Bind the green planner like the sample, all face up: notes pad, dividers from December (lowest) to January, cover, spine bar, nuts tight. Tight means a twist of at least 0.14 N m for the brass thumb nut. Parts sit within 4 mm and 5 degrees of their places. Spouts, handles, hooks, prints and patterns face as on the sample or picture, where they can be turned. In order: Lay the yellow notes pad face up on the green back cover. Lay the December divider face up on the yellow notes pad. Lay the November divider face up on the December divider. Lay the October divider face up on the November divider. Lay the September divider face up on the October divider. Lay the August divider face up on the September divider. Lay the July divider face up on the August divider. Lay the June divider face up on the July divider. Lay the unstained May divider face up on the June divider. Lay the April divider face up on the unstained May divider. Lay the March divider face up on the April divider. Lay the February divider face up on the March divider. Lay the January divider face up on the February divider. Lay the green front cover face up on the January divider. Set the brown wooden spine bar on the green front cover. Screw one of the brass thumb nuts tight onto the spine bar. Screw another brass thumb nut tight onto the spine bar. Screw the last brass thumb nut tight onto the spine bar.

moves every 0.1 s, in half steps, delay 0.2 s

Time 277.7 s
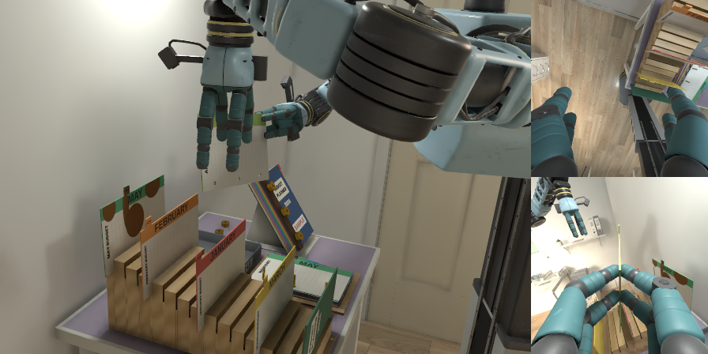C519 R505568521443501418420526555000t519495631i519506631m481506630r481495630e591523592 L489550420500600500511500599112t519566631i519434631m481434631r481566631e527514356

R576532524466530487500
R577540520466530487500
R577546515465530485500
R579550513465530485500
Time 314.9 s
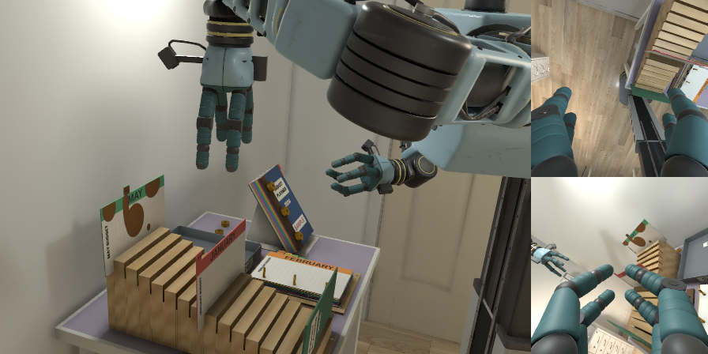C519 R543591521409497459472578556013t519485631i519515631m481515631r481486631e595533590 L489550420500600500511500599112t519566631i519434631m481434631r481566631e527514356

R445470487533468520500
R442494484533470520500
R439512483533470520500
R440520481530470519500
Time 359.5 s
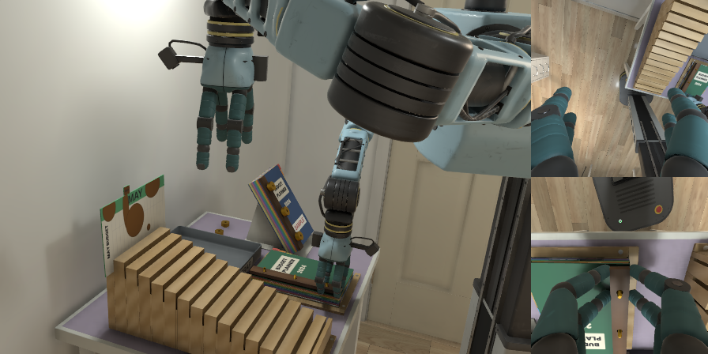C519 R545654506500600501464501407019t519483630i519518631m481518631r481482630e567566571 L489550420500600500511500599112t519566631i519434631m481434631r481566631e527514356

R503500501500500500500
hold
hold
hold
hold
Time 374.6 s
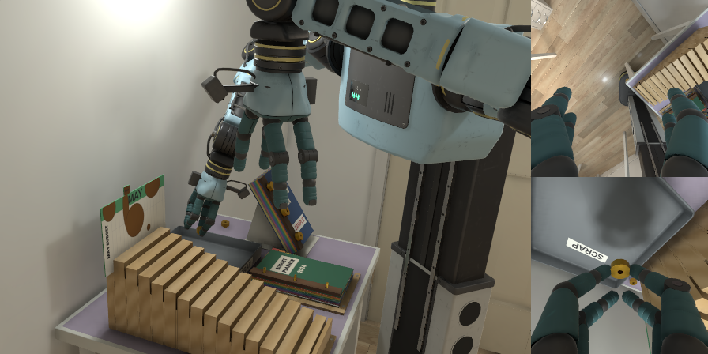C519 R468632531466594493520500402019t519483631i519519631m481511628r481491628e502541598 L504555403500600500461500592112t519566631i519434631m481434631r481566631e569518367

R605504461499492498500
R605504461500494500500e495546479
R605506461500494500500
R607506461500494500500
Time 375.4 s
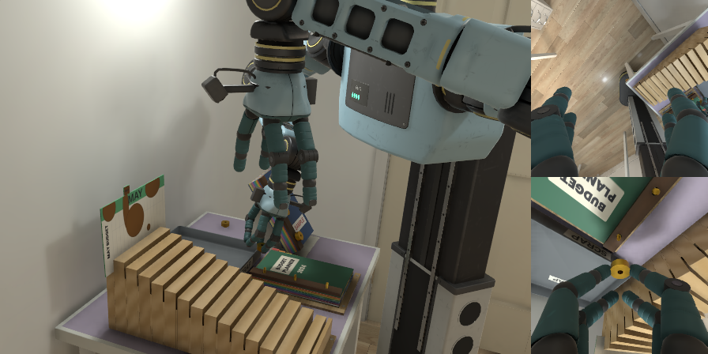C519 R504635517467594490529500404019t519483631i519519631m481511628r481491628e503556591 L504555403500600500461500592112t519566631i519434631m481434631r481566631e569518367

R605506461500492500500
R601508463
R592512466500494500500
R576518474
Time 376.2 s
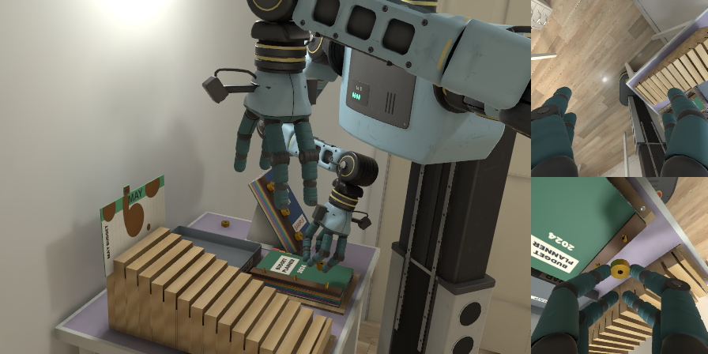C519 R536638505468594488536500407019t519483631i519519631m481511628r481491628e514579576 L504555403500600500461500592112t519566631i519434631m481434631r481566631e569518367

hold
hold
hold
hold
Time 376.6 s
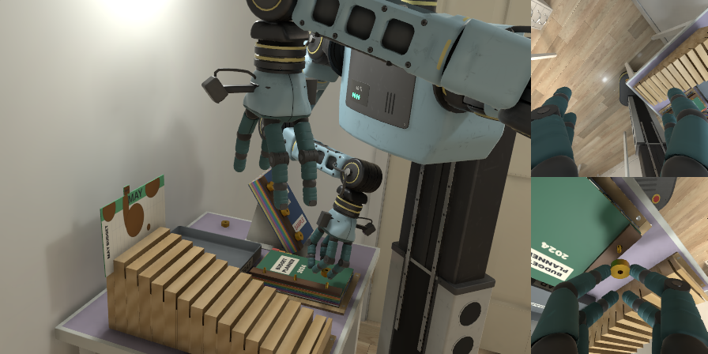C519 R538641505468594488536500407019t519483631i519519631m481511628r481491628e515580575 L504555403500600500461500592112t519566631i519434631m481434631r481566631e569518367

hold
R501500502
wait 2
R503504503
R506508504
R508514506
R510518505
R508520504
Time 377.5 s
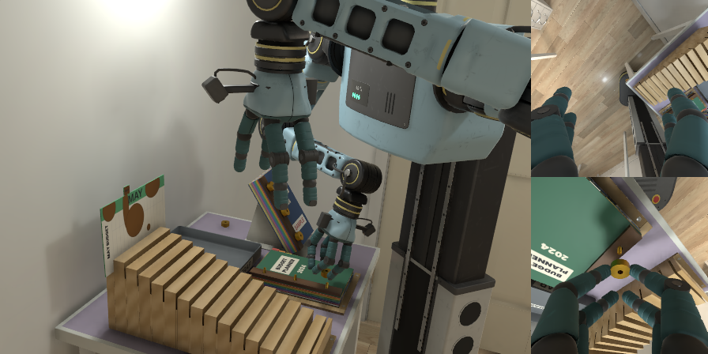C519 R538642505469594488536500407019t519483631i519519631m481511628r481491628e515580575 L504555403500600500461500592112t519566631i519434631m481434631r481566631e569518367

R504518501
R503516501e495502493
R502514499
R501512502
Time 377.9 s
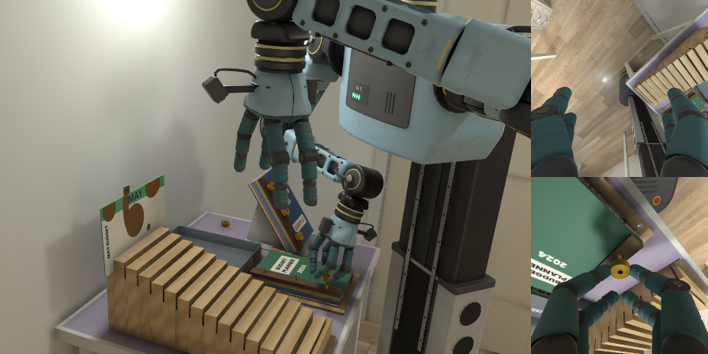C519 R539645505468594488536500407019t519483631i519519631m481511628r481491628e516581575 L504555403500600500461500592112t519566631i519434631m481434631r481566631e569518367

R501510502
hold
R503502501i500490497
hold
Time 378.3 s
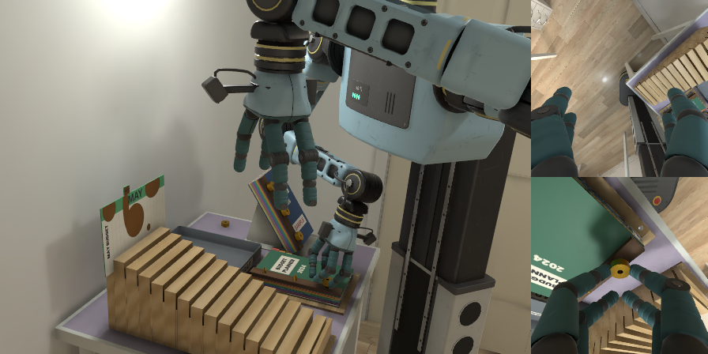C519 R539648505468594488536500407019t519483631i519519631m481511628r481491628e515581574 L504555403500600500461500592112t519566631i519434631m481434631r481566631e569518367

hold
R499502504503526490500
R498504507504556480500
R496504512503592465500
R495506517499614456500
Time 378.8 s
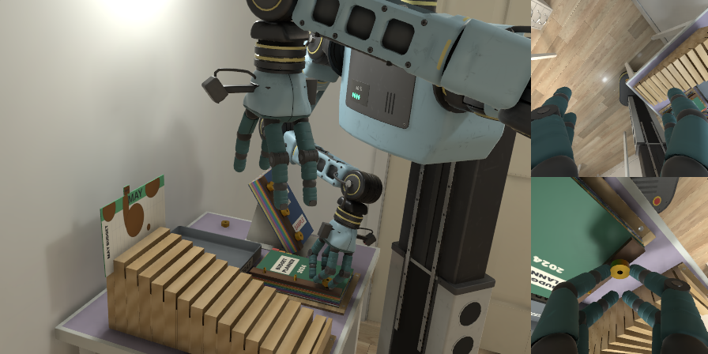C519 R539648505469595489533500406019t518483631i519518631m481511628r481491628e515581574 L504555403500600500461500592112t519566631i519434631m481434631r481566631e569518367

R498506520493628456500e523484536
R503506520488636464500e528478545
R509504520489640481500e540482541
R515502518493642492500e554490534
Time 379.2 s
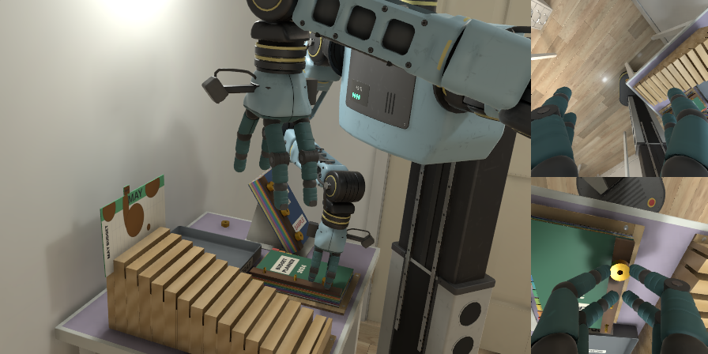C519 R539649508490600502473499404019t518483631i519518631m481511628r481491628e519581578 L504555403500600500461500592112t519566631i519434631m481434631r481566631e569518367

R519500512497644499500e565496524
R522500509498644501500e572498517
R523500505500646500500e578500511
R523500500500646500500e584500505
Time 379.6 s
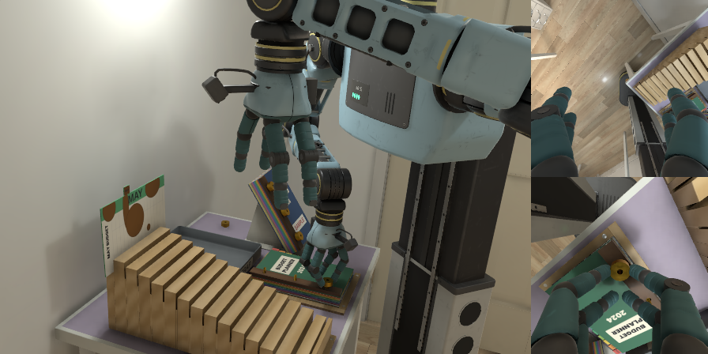C519 R541649511501600500410500457019t518483631i519518631m481511628r481491628e528578584 L504555403500600500460500592112t519566631i519434631m481434631r481566631e569518367

R521500495500646500500e590500496
R520500491501644502500e593498489
R517500488501644502500e597498481
R514500485501642502500
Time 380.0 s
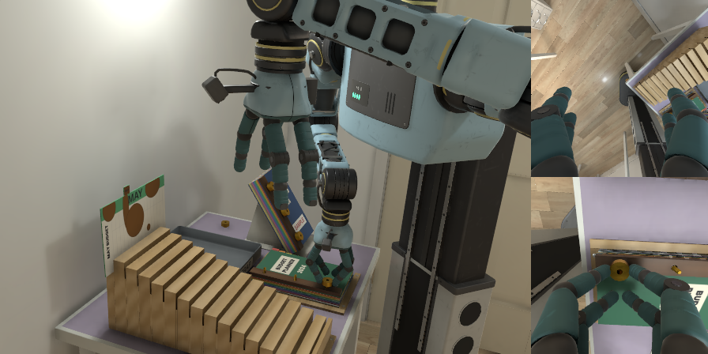C519 R545649511501600500409501541019t518483631i519518631m481511628r481491628e542578585 L504555403500600500460500592112t519566631i519434631m481434631r481566631e569518367

R509500484500626500500e613488465
R506500487500602500500e613480459
R504500494501564502500e582482467
R504500499501532502500
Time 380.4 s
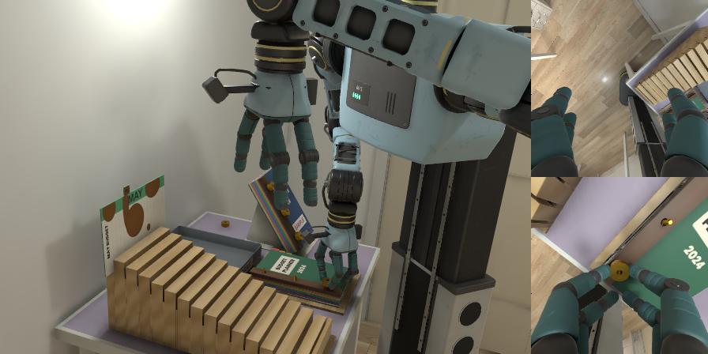C519 R547649508500600500469500595019t518483631i519518631m481511628r481491628e559578582 L504555403500600500460500592112t519566631i519434631m481434631r481566631e569518367

hold
hold
hold
Rt500505499i500494498
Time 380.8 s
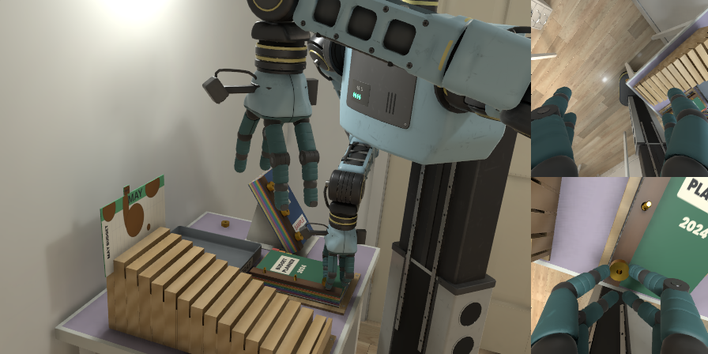C519 R548649507500600500498500600019t518483631i519517631m481511628r481491628e570575577 L504555403500600500460500592112t519566631i519434631m481434631r481566631e569518367

R501500504500496500500t500502499i500498499
R500500506500472500500t500499500i500501500m500501500r500499500
R500502511500440500500t500497500i500503500m500503500r500497500
R496502514500404500500t500495500i500505500m500506500r500494500e428512531
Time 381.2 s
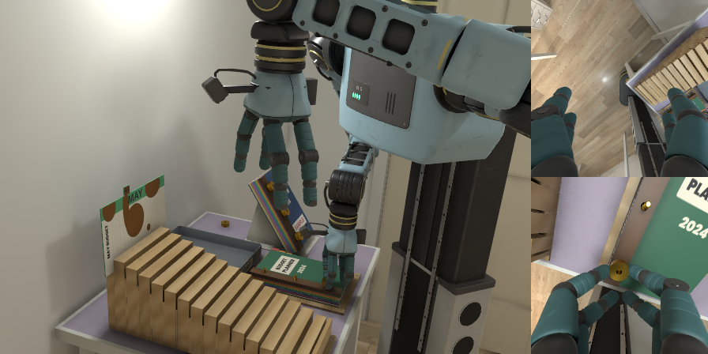C519 R548649507500600500497500600019t518482631i519518631m481511628r481491628e570575577 L504555403500600500461500592112t519566631i519434631m481434631r481566631e569518367

R493502517500378500500t500493500i500507500m500510502r500488502e406514535
R487502517500364500500t500496500i500505500m500509502r500489502e397512532
R484502516500360500500i500502500m500507502r500491502e397510525
R481500513500358500500m500505501r500494501
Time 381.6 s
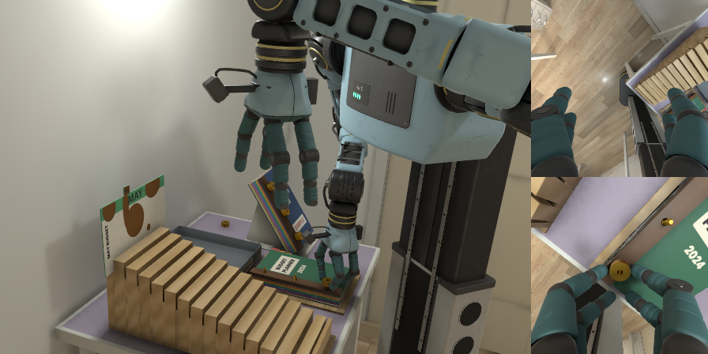C519 R547650508500600500452500587029t518477631i519522631m481516629r481486629e560577582 L504555403500600500461500592112t519566631i519434631m481434631r481566631e569518367

R482500508500358500500
R480500505500358500500
R481500500502358499500
R482500496502358499500e417502487
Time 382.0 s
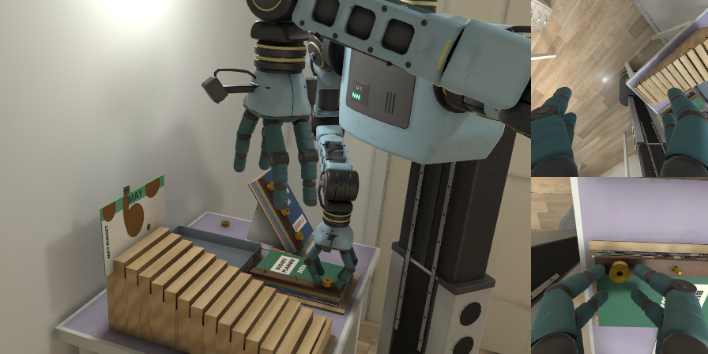C519 R544650511499600500402499522034t518475631i519525631m481523631r481477630e543578585 L504555403500600500461500592112t519566631i519434631m481434631r481566631e569518367

R482500491502358499500
R483500487501358497500
R488500483501358497500
R492500482500358500500
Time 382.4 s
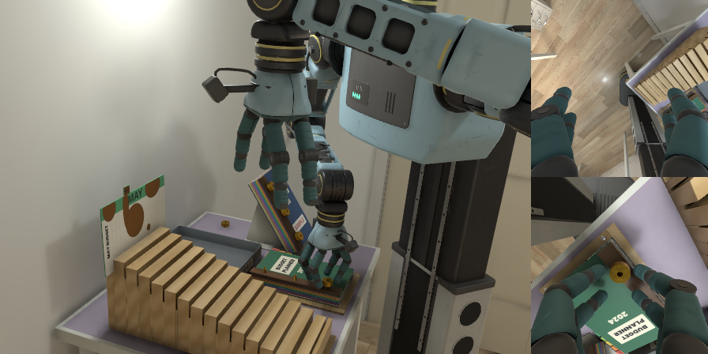C519 R541650510499600500419499441034t518475631i519525631m481524631r481476631e529579584 L504555403500600500461500592112t519566631i519434631m481434631r481566631e569518367

R497500480500358500500
R502500480500358500500
R506500481502358499500e441502457
R511498482502358499500
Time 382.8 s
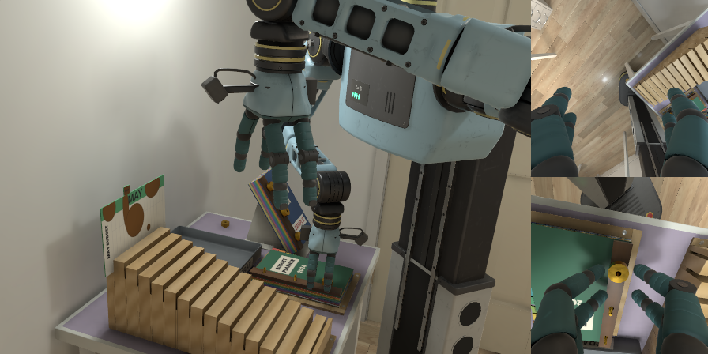C519 R539650507499600500491500400034t518475631i519525631m481524631r481476631e518579579 L504555403500600500461500592112t519566631i519434631m481434631r481566631e569518367

R514498485500358500500
R517500488500358500500
R520500491500358500500
R521500495502358499500
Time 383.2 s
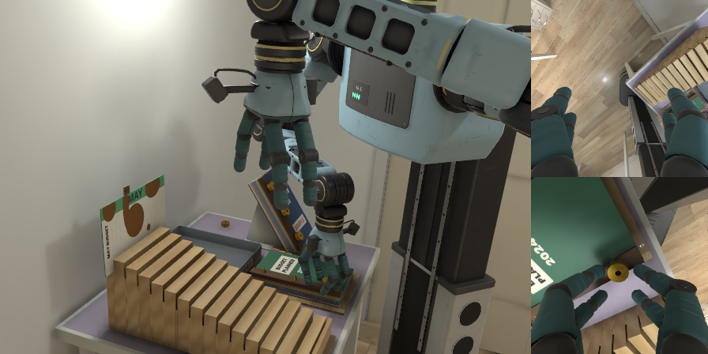C519 R540650503499600500569500428034t518475631i519525631m481524631r481476631e509580571 L504555403500600500461500592112t519566631i519434631m481434631r481566631e569518367

R523500498502358499500
R522500503502358499500
R522500507500358500500e449480444
R517498513500358500500
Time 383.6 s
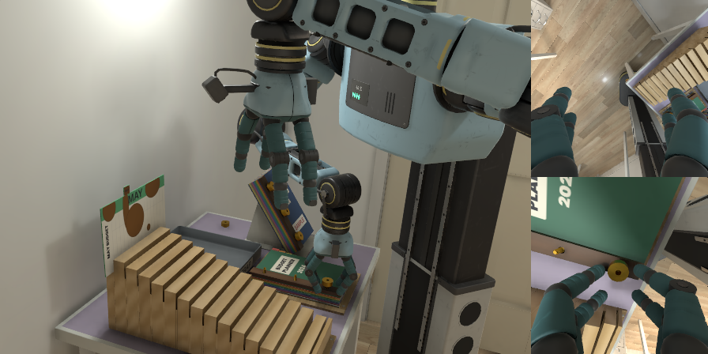C519 R543650502499600500600501504034t518475631i519525631m481524631r481476631e501579563 L504555403500600500461500592112t519566631i519434631m481434631r481566631e569518367

R515498518500358500500
R512500521502358499500
R510500522502358499500e469476460
R504500524503358501500e480482479
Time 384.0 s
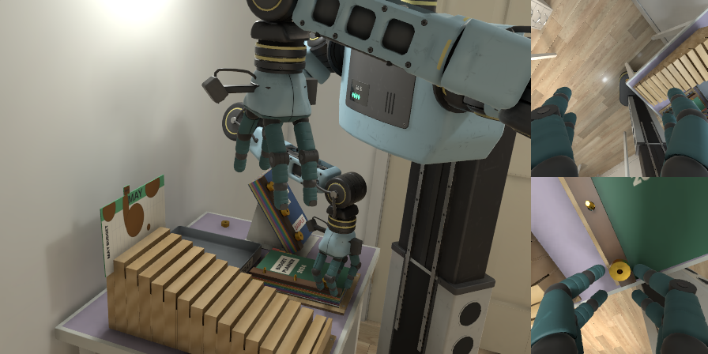C519 R546650503500600499563501578034t518475631i519525631m481524631r481476631e492575553 L504555403500600500461500592112t519566631i519434631m481434631r481566631e569518367

R502500523500362500500e478478478
R498500520500376500500e472472463
R495500517500400500500e472470457
R497498510502436499500
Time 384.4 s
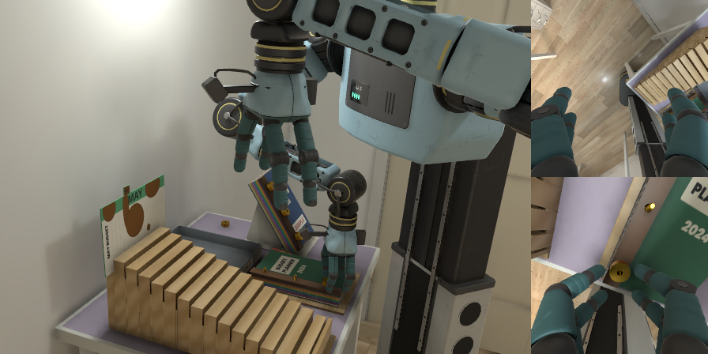C519 R547650507500600500483500599034t518475631i519525631m481524631r481476631e488571548 L504555403500600500461500592112t519566631i519434631m481434631r481566631e569518367

hold
R501500502
hold
hold
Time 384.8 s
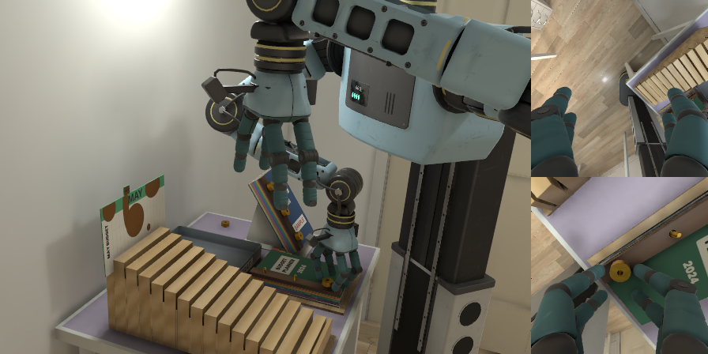C519 R547650509500600500441500581034t518475631i519525631m481524631r481476631e484567542 L504555403500600500461500592112t519566631i519434631m481434631r481566631e569518367

Rt500505500i500495500m500496501r500505501
Rr500509501
R503500501498502501500t500506500i500495500m500496500r500504500
R503500501498508501500t500506500i500495500m500494500r500505500
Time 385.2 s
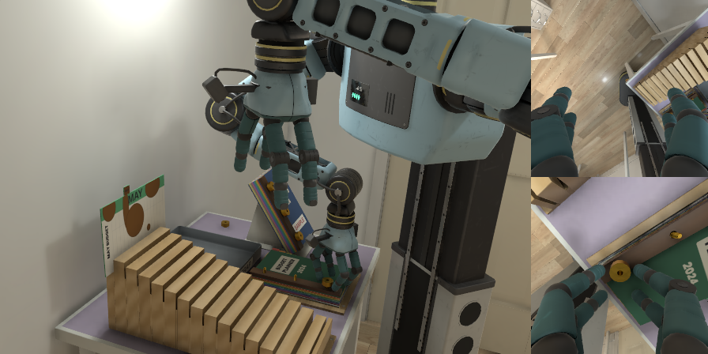C519 R547650509500600500440500580032t518476631i519524631m481524631r481477631e484567541 L504555403500600500461500592112t519566631i519434631m481434631r481566631e569518367

R504498499500530500500i500495500m500494500r500503500
R506498492500560500500t500502499i500496499m500496499r500505499
R506500487500596500500t500505498i500491497m500493497r500509497
R505500483500624500500t500507497i500487495m500491496r500511496
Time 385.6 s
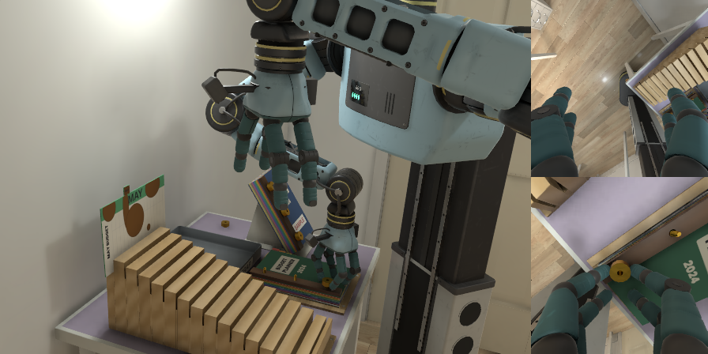C519 R547650509500600500445500584021t518482632i519519632m481517631r481483631e484568543 L504555403500600500461500592112t519566631i519434631m481434631r481566631e569518367

R502500480498640501500t500507497m500492496r500509496
R497500480498646501500i500487495
R493500481498646501500t500509497i500485495m500495498r500505498
R490500482500648500500m500496499
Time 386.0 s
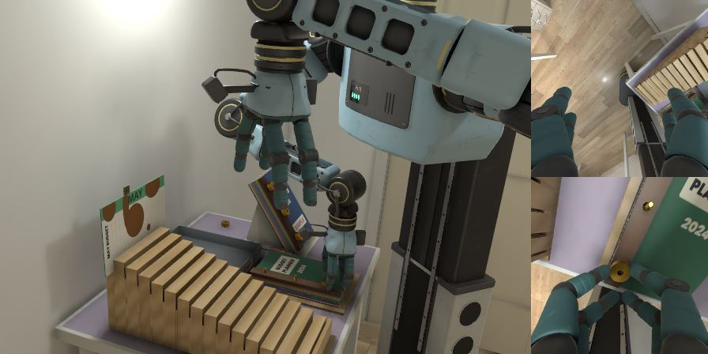C519 R547650506500600500508500600019t518483631i519519631m481509628r481493628e490573551 L504555403500600500461500592112t519566631i519434631m481434631r481566631e569518367

R485500486500648500500
R484498491500648500500
R482498496499648503500
R480500498499648503500
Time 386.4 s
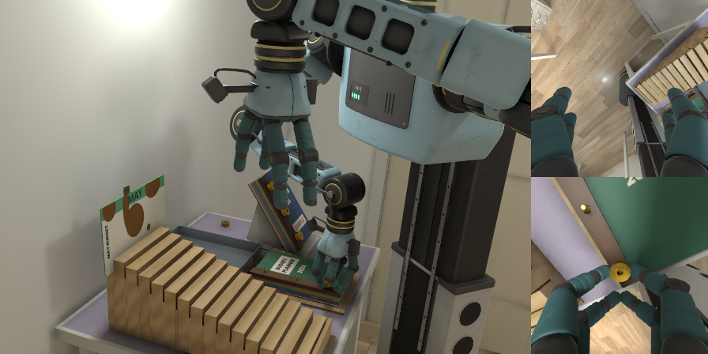C519 R545650503501600500582499557019t518483631i519518631m481508627r481495627e499578561 L504555403500600500460500592112t519566631i519434631m481434631r481566631e569518367

R480500505498648501500
R482498508498648501500
R485498512498648501500t500509497i500487495m500497499r500502499
R488500515500646500500
